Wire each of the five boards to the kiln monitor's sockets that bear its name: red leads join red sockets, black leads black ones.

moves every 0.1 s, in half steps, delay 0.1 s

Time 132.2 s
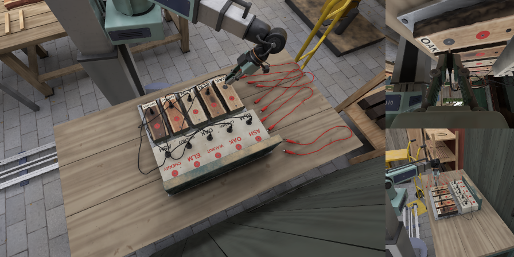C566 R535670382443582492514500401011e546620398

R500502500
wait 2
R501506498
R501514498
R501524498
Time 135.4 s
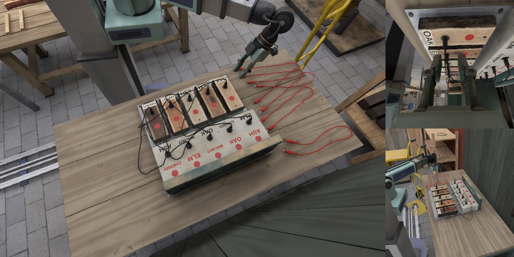C566 R544658383455587479543500410029e547608406

R499436489507450488500
R494444485509450489500
R489452478509450489500
R486460476510450490500
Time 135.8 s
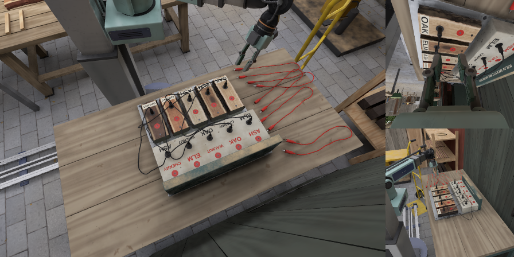C566 R545648382467590473563500422029e540597408

R483464471510452490500
R482470465512452492500
R482476462512452492500
R481482459513450493500
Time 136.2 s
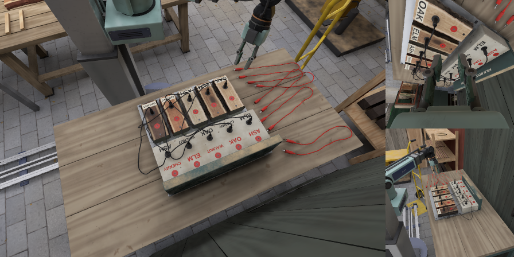C566 R543641378479593471582500443029e531590406

R480484458513450493500
R480488455514450496500
R479492452514452496500
R480496451515452497500
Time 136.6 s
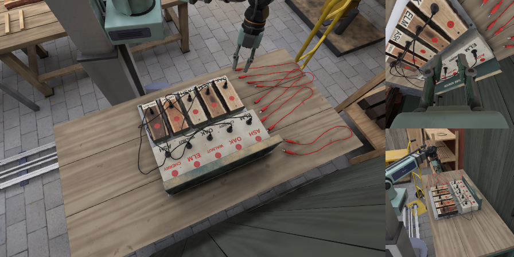C566 R539638371492596475595500470029e523587399

R482498449515452497500
R483500448517450498500
R483502448516450500500
R485504449517452501500
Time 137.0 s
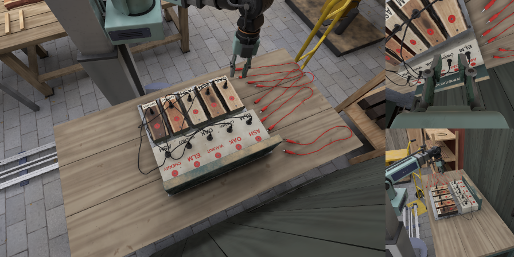C566 R536637363499598483600500497029e518585388

R486504450516452503500
R486506450516452503500
R486506450516452505500
R488508452516452505500
